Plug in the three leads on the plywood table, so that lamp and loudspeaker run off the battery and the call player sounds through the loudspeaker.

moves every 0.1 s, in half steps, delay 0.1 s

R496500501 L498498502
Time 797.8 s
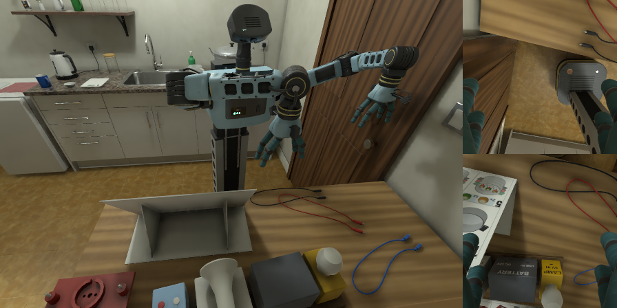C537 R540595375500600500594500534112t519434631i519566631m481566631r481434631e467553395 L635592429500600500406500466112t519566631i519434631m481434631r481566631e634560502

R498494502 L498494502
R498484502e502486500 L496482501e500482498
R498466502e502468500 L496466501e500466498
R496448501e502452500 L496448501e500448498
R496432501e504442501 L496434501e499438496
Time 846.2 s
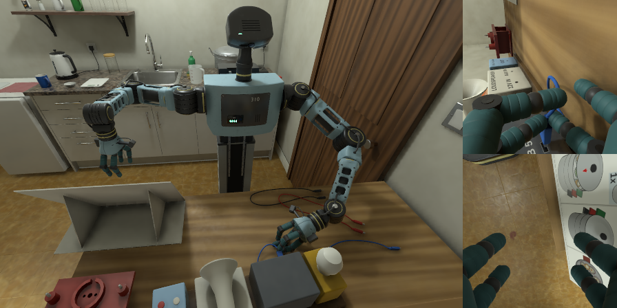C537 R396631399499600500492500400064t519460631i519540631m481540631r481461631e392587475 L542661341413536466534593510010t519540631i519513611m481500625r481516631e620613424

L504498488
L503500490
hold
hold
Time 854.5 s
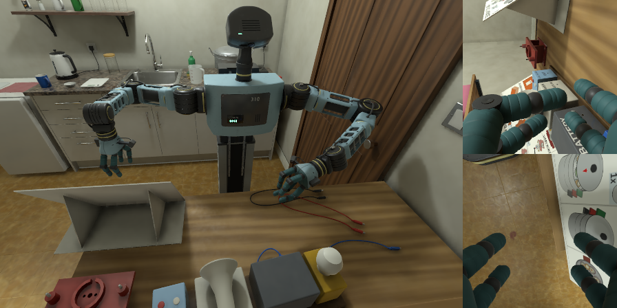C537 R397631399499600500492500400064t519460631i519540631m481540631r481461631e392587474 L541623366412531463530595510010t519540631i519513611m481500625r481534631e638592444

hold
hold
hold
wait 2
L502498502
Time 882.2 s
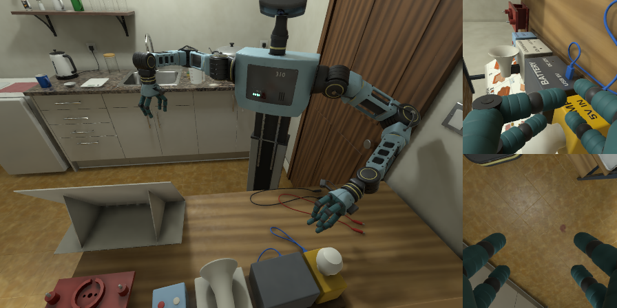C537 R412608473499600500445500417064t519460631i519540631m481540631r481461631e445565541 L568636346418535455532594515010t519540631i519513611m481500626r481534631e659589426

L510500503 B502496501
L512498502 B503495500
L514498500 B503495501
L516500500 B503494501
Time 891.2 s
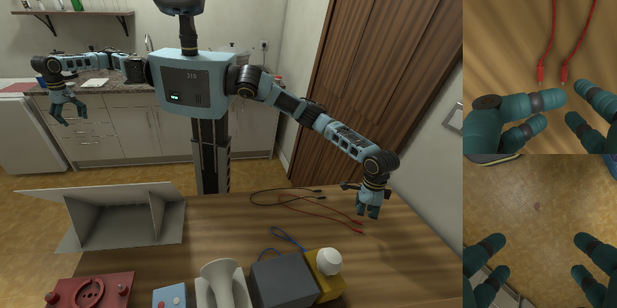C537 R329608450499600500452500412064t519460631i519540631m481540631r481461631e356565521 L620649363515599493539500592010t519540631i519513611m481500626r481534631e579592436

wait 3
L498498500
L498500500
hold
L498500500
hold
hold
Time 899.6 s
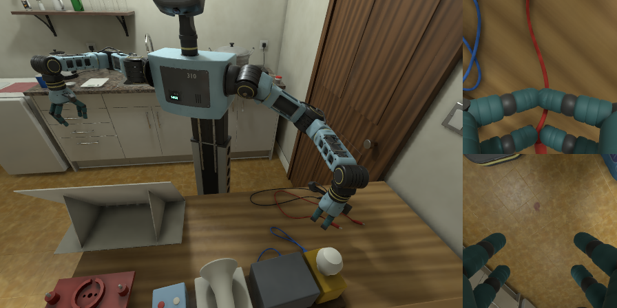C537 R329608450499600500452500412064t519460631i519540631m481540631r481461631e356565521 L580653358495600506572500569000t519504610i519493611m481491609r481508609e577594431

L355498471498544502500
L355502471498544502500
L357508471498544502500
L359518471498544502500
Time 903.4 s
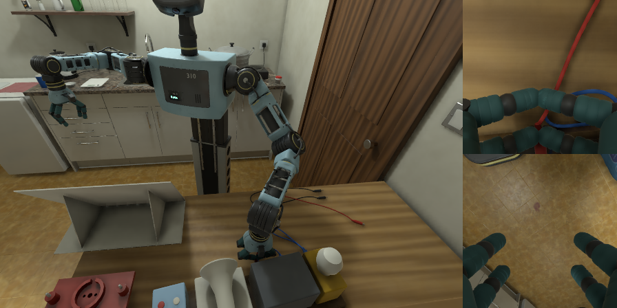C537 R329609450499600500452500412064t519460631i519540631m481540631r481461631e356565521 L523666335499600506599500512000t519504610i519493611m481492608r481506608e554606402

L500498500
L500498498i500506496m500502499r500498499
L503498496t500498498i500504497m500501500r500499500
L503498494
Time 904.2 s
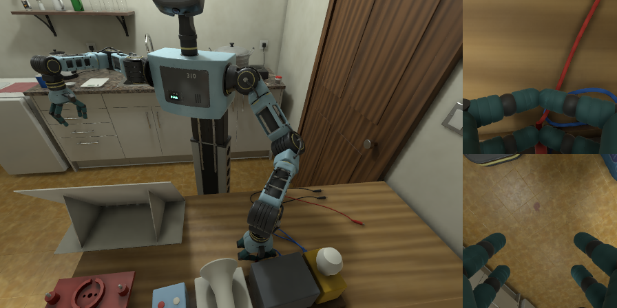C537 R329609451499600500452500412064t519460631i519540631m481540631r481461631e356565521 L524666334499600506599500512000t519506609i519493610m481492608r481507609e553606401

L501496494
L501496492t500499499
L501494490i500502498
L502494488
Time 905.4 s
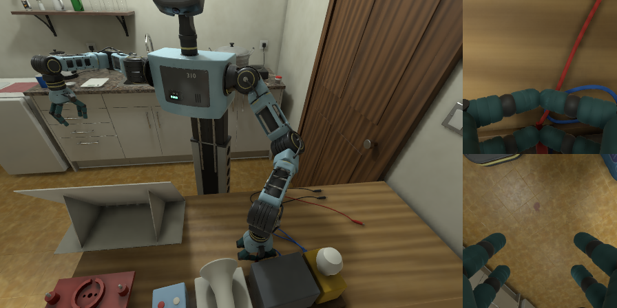C537 R329609451499600500452499412064t519460631i519540631m481540631r481461631e356565521 L523665334499600506599500512000t519507609i519493609m481493608r481507609e553606401

L504502482
L505500480
hold
Li500502499
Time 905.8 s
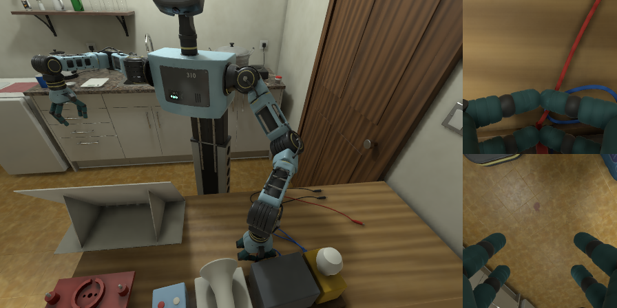C537 R329609452499600500452499412064t519460631i519540631m481540631r481461631e356565521 L523666334499600506599500512000t519507608i519493608m481493608r481507609e552606400

hold
hold
L503500480t500499499
L503500478
L503502474t500499500
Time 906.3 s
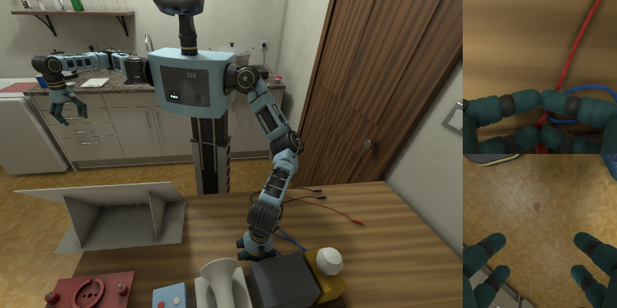C537 R329608452499600500452499412064t519460631i519540631m481540631r481461631e356565521 L523666334499600506599500512000t519507608i519493608m481493608r481507609e552606400

L506502473
hold
hold
hold
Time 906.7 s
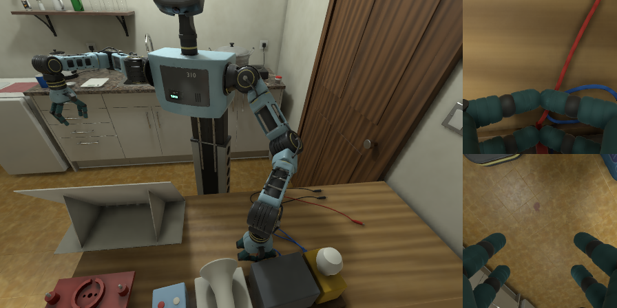C537 R329609452499600499452499412064t519460631i519540631m481540631r481461631e356565521 L523666334499600506599500512000t519507609i519493609m481493608r481507609e552606400

hold
L506498473
L505496474
L503494474
hold
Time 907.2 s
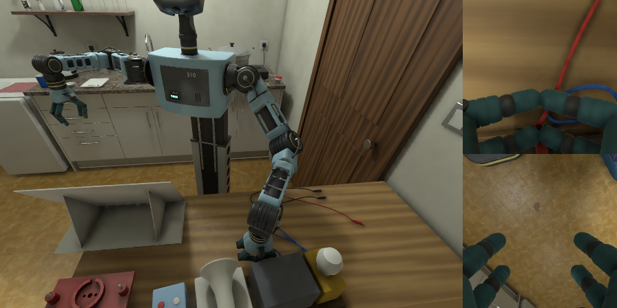C537 R329609452499600499452499412064t519460631i519540631m481540631r481461631e355565521 L523666334499600506599500512000t519507609i519493609m481493608r481507609e552606399

L505494474t500498499
Li500502499
L505498476
Lr500499499
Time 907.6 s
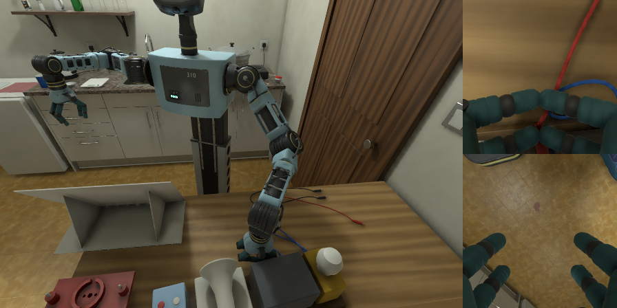C537 R329608451499600500452499412064t519460631i519540631m481540631r481461631e356565521 L523665333499600506599500512000t519506608i519493609m481493608r481507609e552605399

hold
hold
L504502486
L503502492
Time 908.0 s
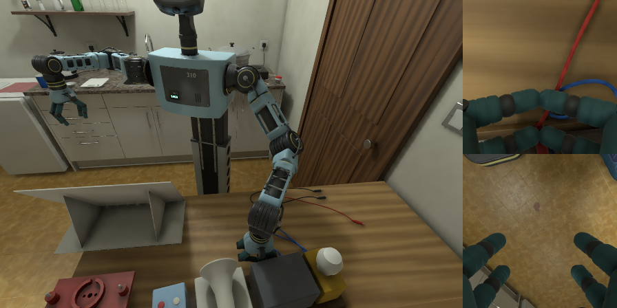C537 R329609452499600499452499412064t519460631i519540631m481540631r481461631e356565521 L523665333499600506599500513000t519506608i519493609m481493608r481507608e552605399

L503502496t500499500
L502502502
Lt500498499
hold
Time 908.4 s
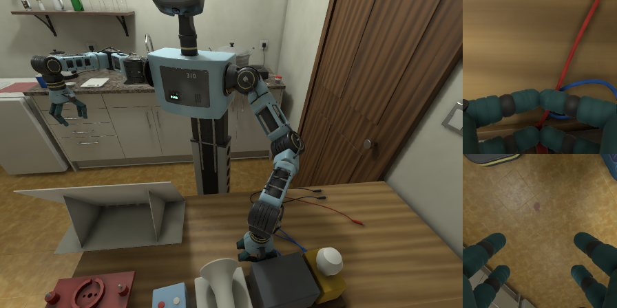C537 R329609451499600500452499412064t519460631i519540631m481540631r481461631e356565521 L524665333499600505599500512000t519506609i519493609m481493608r481507608e553605400

L500500502
Lt500499499
Li500502498
hold
Li500501498m500500499
Lt500504500i500497500m500497500r500502500
Lt500512501i500489501m500492501r500508501
Lt500516501i500485501m500488501r500512501
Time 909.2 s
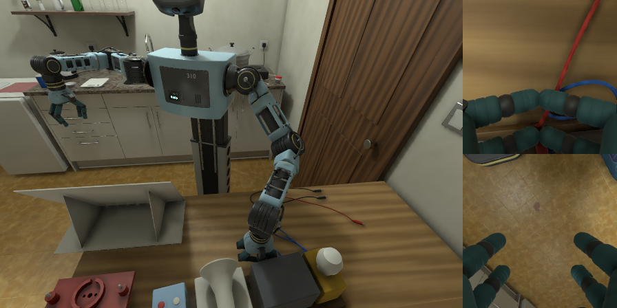C537 R329609450499600500452500412064t519460631i519540631m481540631r481461631e356565521 L524665333499600506599500512000t519506608i519492608m481492608r481507608e553605400

Lr500511501
hold
Lt500502500i500497500r500504500
hold
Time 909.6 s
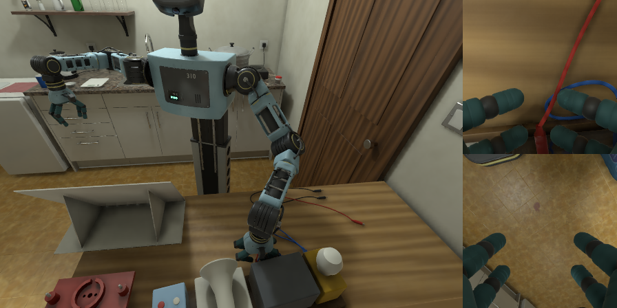C537 R329609450499600500452500412064t519460631i519540631m481540631r481461631e356565521 L523665333499600506599500512027t519522609i519479610m481481609r481518609e553605400

L502498502t500499499i500501499
L502492502t500499500
L503484504
L513470508498496500500t500499500i500501500
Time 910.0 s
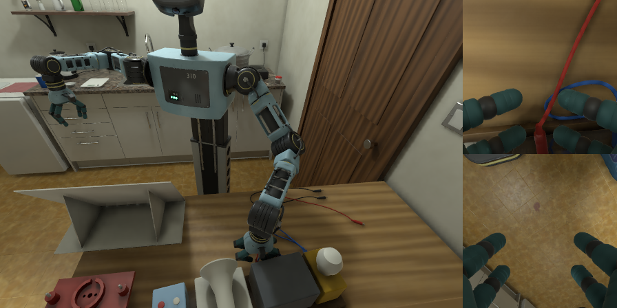C537 R329609450499600500452500412064t519460631i519540631m481540631r481461631e356565521 L524665333499600506599500512027t519521609i519479609m481480609r481520609e553605400

L528458514498490500500t500499500i500501500
L555448525496482499500t500499500
L578442535496476499500i500501500
L603444544494468499500
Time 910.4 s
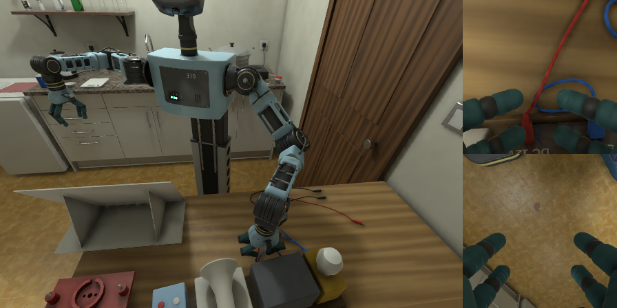C537 R329609450499600500452500412064t519460631i519540631m481540631r481461631e356565521 L528658335499600504598500518025t519520609i519479609m481480609r481520609e557604403

L622448550492462499500e585452572
L634458554492460497500e582446581
L638466555493458495500e574444584
L642476555493458495500e559454586
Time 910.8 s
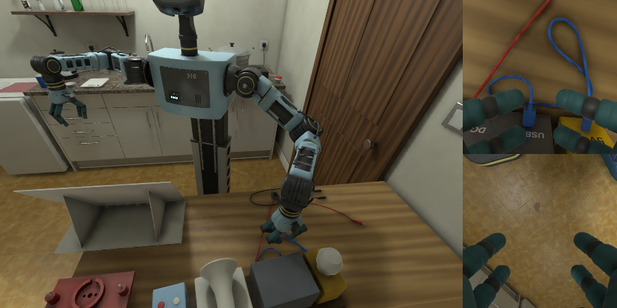C537 R329608450499600500452500412064t519460631i519540631m481540631r481461631e356565521 L547651343499600500593501537024t519520609i519480609m481480609r481520609e570597413

L642484555493458495500e541474588
L644492557493458493500
L647496560495456493500
L651498560495456491500
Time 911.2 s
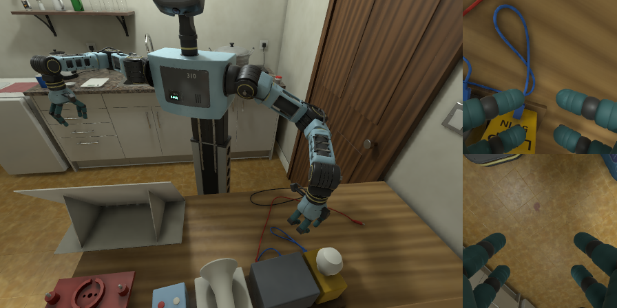C537 R329608450499600500452500412064t519460631i519540631m481540631r481461631e356565521 L568649350501600495583502556024t519520609i519480609m481480609r481520609e578592427

L653500561495454491500
L651502562495454489500
L651504562495454489500
L649504562495456489500
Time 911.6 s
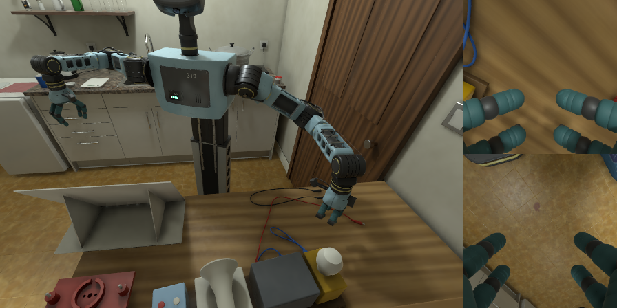C537 R329608450499600500452500412064t519460631i519540631m481540631r481461631e356564521 L591648359506600493567501574024t519520609i519480609m481480609r481520609e578594438

L645504560495456489500
L636504556497460490500
L620504550497464492500
L595504541499472492500
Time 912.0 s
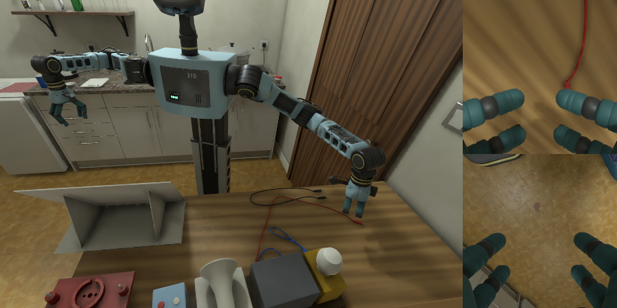C537 R329608451499600500452500412064t519460631i519540631m481540631r481461631e356564521 L612649368512599492549501587024t519520609i519480609m481480609r481520609e578595442

L569504529499478494500
L542502520
hold
hold
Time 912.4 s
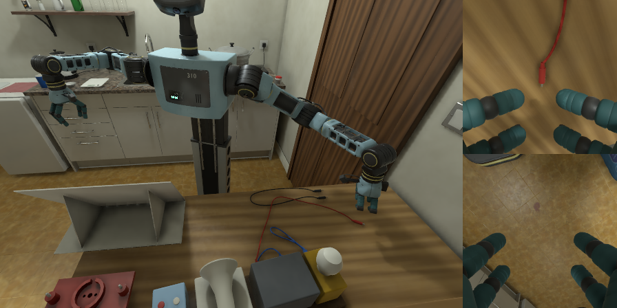C537 R329608451499600500452499412064t519460631i519540631m481540631r481461631e356564521 L623649372515599493540501592024t519520609i519480609m481480609r481520609e578594443

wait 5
L498500500
hold
hold
L496510501501500504500t500498499i500502499m500502499r500497499
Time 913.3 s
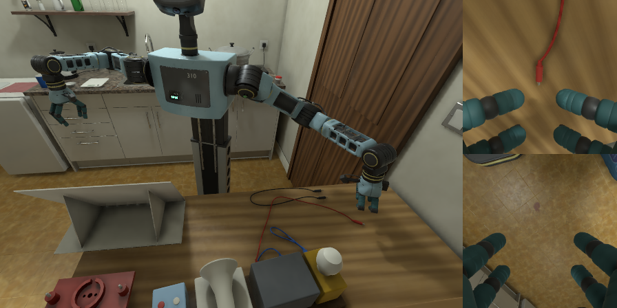C537 R329608451499600500452500412064t519460631i519540631m481540631r481461631e356564521 L624649372516599493539500592024t519520609i519480609m481480609r481520609e578594443

L492522503505500509500t500493496i500509495m500509495r500490494
L485546506508502519500t500497498i500504498m500504498r500495497
L481568510513502526500t500493496i500511494m500511494r500489494
L476586511514504532500t500499501i500501501m500501501r500499501
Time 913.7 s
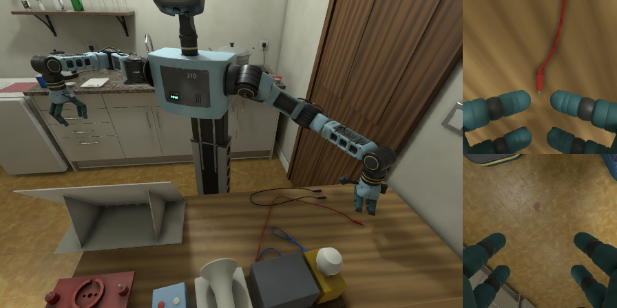C537 R329608451499600500452499412064t519460631i519540631m481540631r481461631e356564521 L622654373510599496539500592014t519516607i519485606m481485606r481514606e578595441

L477592509514504532500t500501502i500497503m500497503r500504503
L479586509512504528500t500503503
L485576506510502519500r500505503
L489560505504502513500
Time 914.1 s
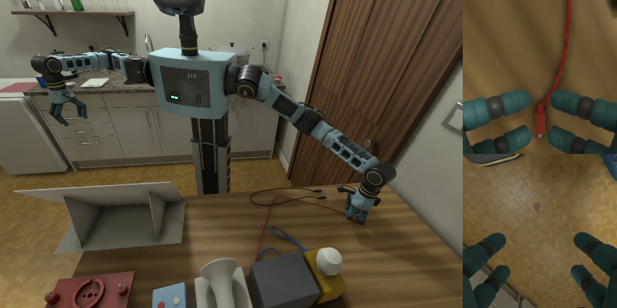C537 R329608450499600500452500412064t519460631i519540631m481540631r481461631e356564521 L618668374493600503541500591015t519516609i519484608m481484608r481515608e577596433

L494546503
L498532502500500502500
L500520502
hold
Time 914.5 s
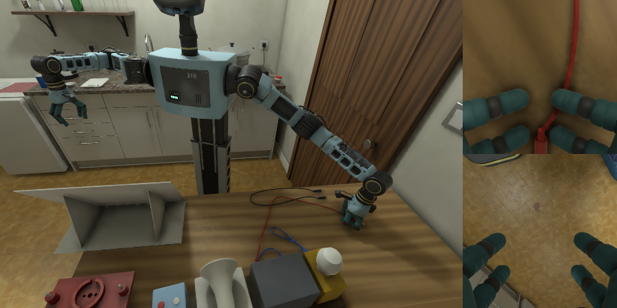C537 R329608450499600500452500412064t519460631i519540631m481540631r481461631e356564521 L617675375489599505542500591017t519516609i519483609m481483609r481517609e575598427

L500506502
Lm500500501
hold
Lr500501502
hold
Lt500495500i500505500m500504501r500496501
hold
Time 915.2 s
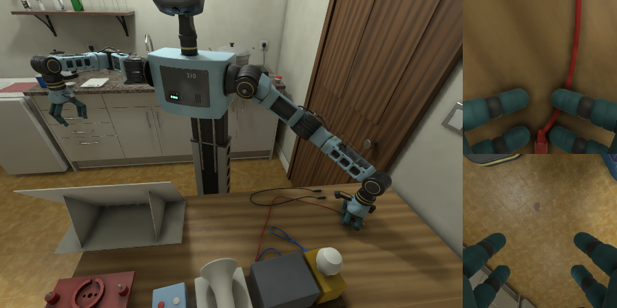C537 R329609451499600500452500412064t519460631i519540631m481540631r481461631e356564521 L617675375490599504541500591017t519516609i519483609m481484608r481516608e574598426

Lt500495500m500504501r500496501
Lt500495500i500505500m500504501r500496501
Lt500495500i500505500m500504501r500496501
Lt500495500m500504501r500496501
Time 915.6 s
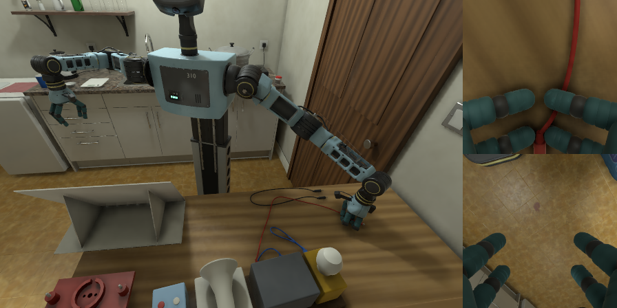C537 R329609451499600500452500412064t519460631i519540631m481540631r481461631e356564521 L617675375490599504541500591005t519510609i519489609m481489608r481511608e574598426

Lt500495500i500505500m500504501r500496501
Lt500495500i500505500m500498501r500496501
Lt500495500r500501501
Lt500495499i500505499
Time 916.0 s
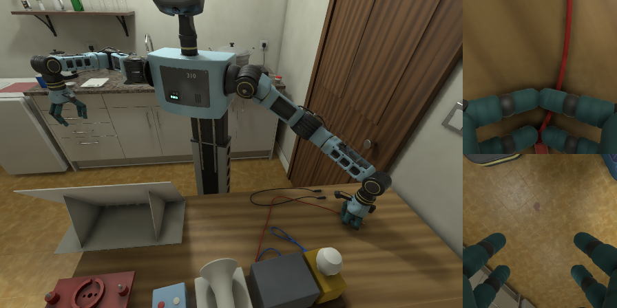C537 R329609451499600500452499412064t519460631i519540631m481540631r481461631e356564521 L617675375490599504541500591000t519505610i519493610m481490609r481509609e575598426

Li500506499
Lm500499501
Lt500496498i500507498r500501501
Lt500497497i500504496m500501500r500499500
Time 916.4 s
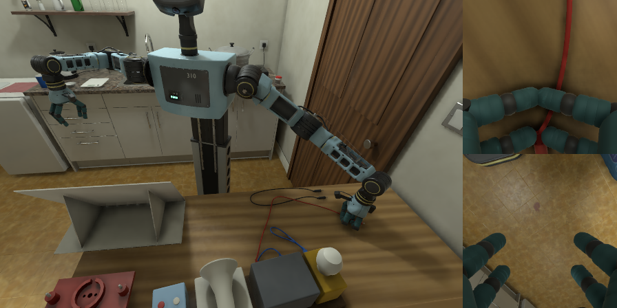C537 R329609451499600500452500412064t519460631i519540631m481540631r481461631e356564521 L617675375490599504541500591000t519504611i519493612m481490608r481509608e574598426

Lt500495496i500506495m500503499r500497499
Lt500493494i500509492m500505497r500494497
L500500502m500505497
L500494502
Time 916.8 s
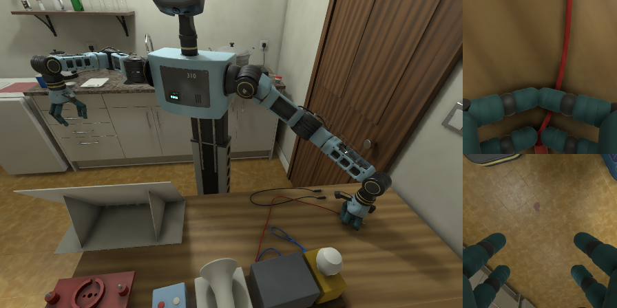C537 R329609451499600500452500412064t519460631i519540631m481540631r481461631e356564521 L617675375490599505541500591000t519504611i519493611m481490607r481508607e574598426

L500480500
L500468500t500495496i500507495m500503499r500497499
L498462500i500506496r500498499
L498464502m500502499
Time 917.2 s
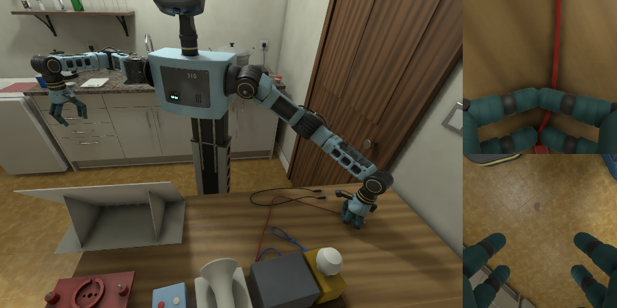C537 R329608450499600500452500412064t519460631i519540631m481540631r481461631e356565521 L618673375490599505541500591000t519504611i519493611m481490608r481508608e575597427

L498474502
Li500507495
hold
hold
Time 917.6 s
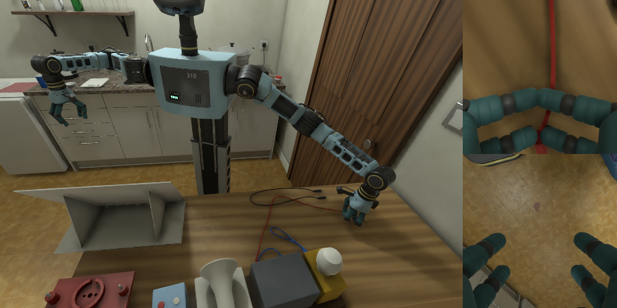C537 R329608451499600500452500412064t519460631i519540631m481540631r481461631e356564521 L617669375489599505541500591000t519504610i519493611m481490608r481508608e576596430

hold
L496492499500502500500
L490484497
L473472492500508500500
L451462488500512500500
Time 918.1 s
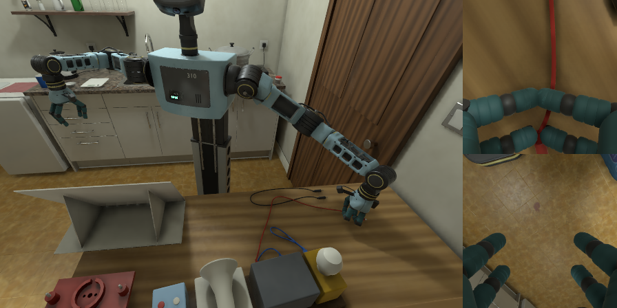C537 R329608450499600500452500412064t519460631i519540631m481540631r481461631e356564521 L617668374490599505542500591000t519504610i519493611m481490608r481508608e576596430

L424452480500520500500e505498539
L400444475498526500500
L383442468498532500500
L371444467498534500500
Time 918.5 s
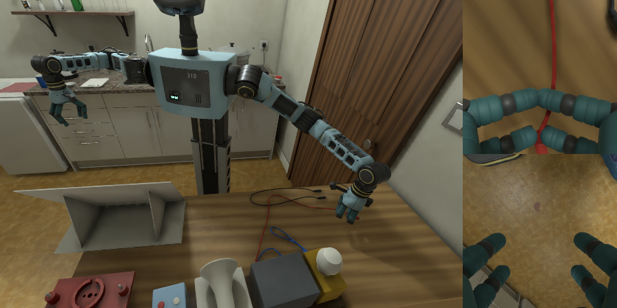C537 R329608450499600500452500412064t519460631i519540631m481540631r481461631e356565521 L606660371491599505551500586000t519504610i519493611m481490608r481508608e577596435

L364452464500536500500
L360462463500536500500
L356474461500536502500
L354484461500536502500
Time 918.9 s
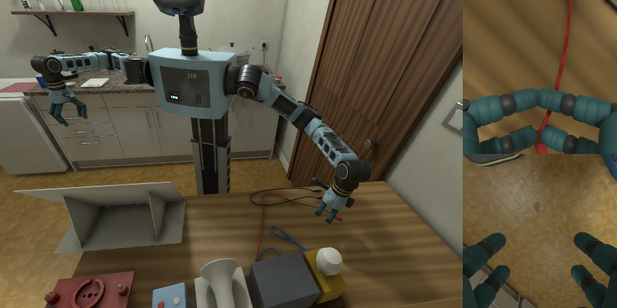C537 R329608450499600500452500412064t519460631i519540631m481540631r481461631e356565521 L585653365494600506566499575000t519504610i519493611m481490608r481508608e577597437

L352492460498536502500
L352496460498536502500
L352498460498536502500
L352498458498536502500
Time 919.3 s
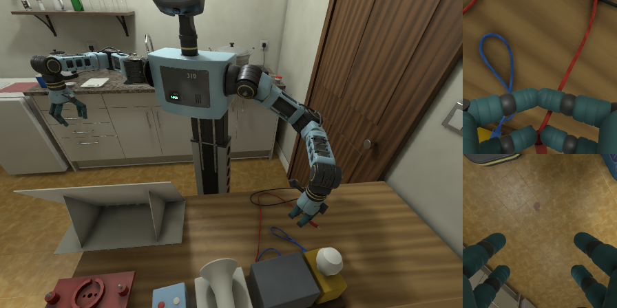C537 R329608450499600500452500412064t519460631i519540631m481540631r481461631e356565521 L563652359496600507579499561000t519504610i519493611m481490608r481508608e576597432

L352498458498536502500
L354500459498536502500
L354504459496536503500
L354512459496536503500
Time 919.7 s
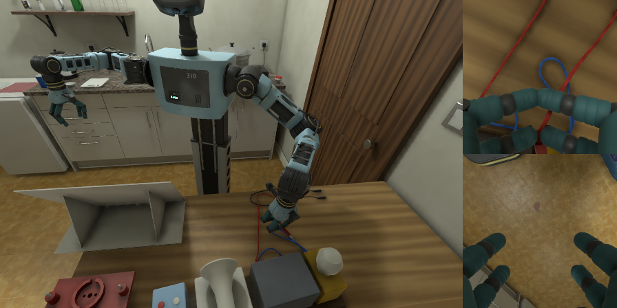C537 R329608450499600500452500412064t519460631i519540631m481540631r481461631e356565521 L540652352497600508589499545000t519504610i519493611m481490608r481508608e572598420

L354520459496536503500
L356528461496536501500
L362534460496536501500
L370540459496534501500
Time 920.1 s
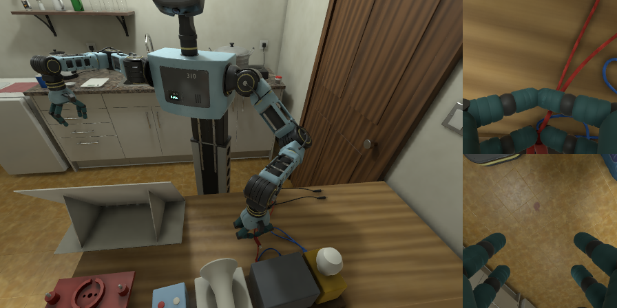C537 R329609450499600500452500412064t519460631i519540631m481540631r481461631e356565521 L518656346498600507596500527000t519504610i519493611m481490608r481508608e561605409

L391540457496530501500
L415538455496524499500m500503498r500497498
L445534456496516499500t500494496i500508494m500504498r500496497
L471530460498510500500t500494495m500505497
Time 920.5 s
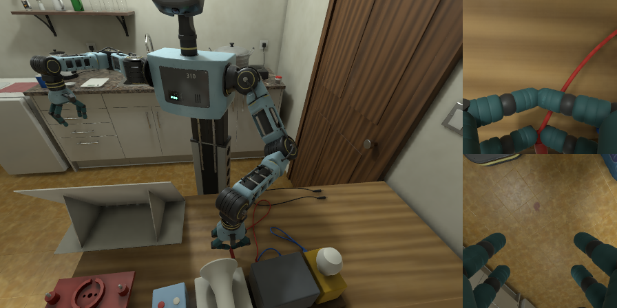C537 R329609450499600500452500412064t519460631i519540631m481540631r481461631e356565521 L502662339499600506599501513000t519504610i519493611m481490608r481508608e547609400

L490522466i500509493r500495496
L501516476t500495496i500508494m500503498r500497497
L502508484i500506496m500502499r500498498
hold
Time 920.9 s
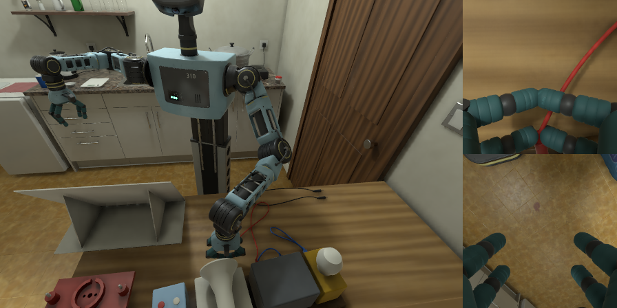C537 R329609450499600500452500412064t519460631i519540631m481540631r481461631e356565521 L500666334499600506600501509000t519504610i519493610m481491608r481508608e541609396

L502500498
hold
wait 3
L504498501
hold
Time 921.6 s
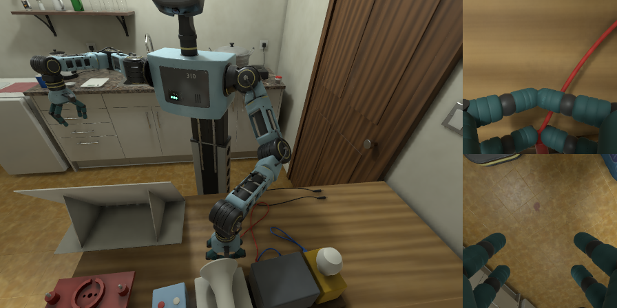C537 R329609450499600500452500412064t519460631i519540631m481540631r481461631e356565521 L500666333499600506600501509000t519504610i519493611m481491608r481509608e541609396

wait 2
L505498495
L506498489
L507498481
L507498477i500507495m500503498r500496498
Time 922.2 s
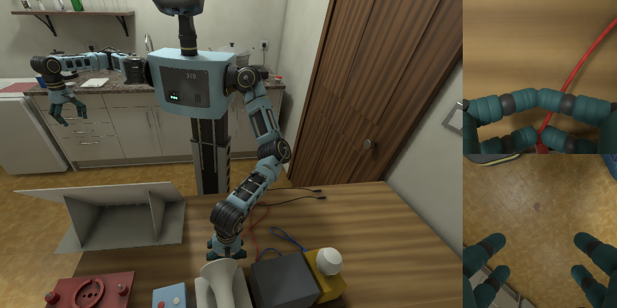C537 R329609450499600500452500412064t519460631i519540631m481540631r481461631e356565521 L500666332499600506600501509000t519504610i519493611m481491608r481509608e541609395

L507498481i500508494r500496497
L506496485t500494496i500509494m500504497r500495497
hold
Lt500496497i500507496m500502499r500498499
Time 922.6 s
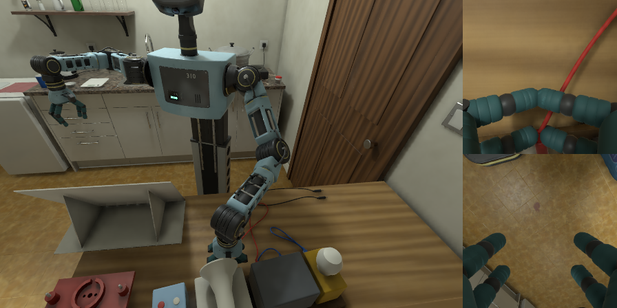C537 R329609450499600500452500412064t519460631i519540631m481540631r481461631e356565521 L501666329499600506600501509000t519504610i519493610m481491608r481508608e539608393

hold
hold
Lt500495496i500507495
Li500508495m500502499r500498498
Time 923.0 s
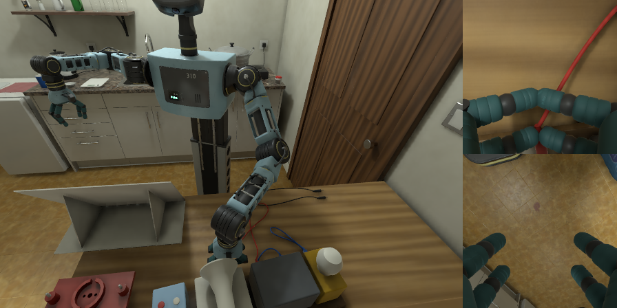C537 R329609450499600500452500412064t519460631i519540631m481540631r481461631e356565521 L501665329499600506600501509000t519504610i519493611m481492607r481507608e539607393

Li500508494m500502498r500497498
L503498496t500495497i500507496m500501500r500499499
L503498494t500497498i500504497m500499501r500501501
L503498490t500498498
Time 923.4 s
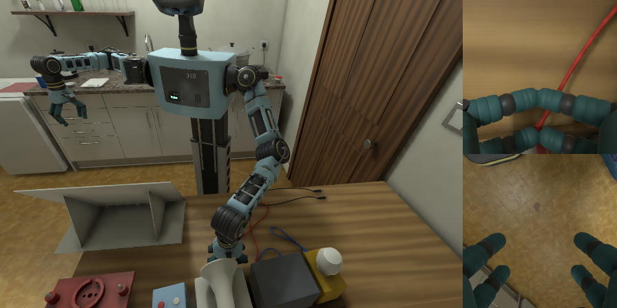C537 R329609451499600500452500412064t519460631i519540631m481540631r481461631e356565521 L501665329499600506600501509000t519504610i519493611m481492607r481507607e539607393

L504498488r500501500
L504498486t500498497i500504496
L504498484i500503497
L506500483t500498498r500499499
